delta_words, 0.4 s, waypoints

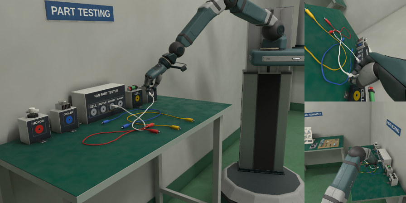R -21 256 1254, -28 95 15, -76 -12 -64, 2, tips 15 34 125, 16 57 125, 7 45 62. Base. Camera 1148, -1 24 97, 100 3 0

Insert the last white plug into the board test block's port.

R right 36 down 10 away 90 tipaway 17 ccw 13 tipleft 14 close 2t503527489i505474488m500500500 B500500500
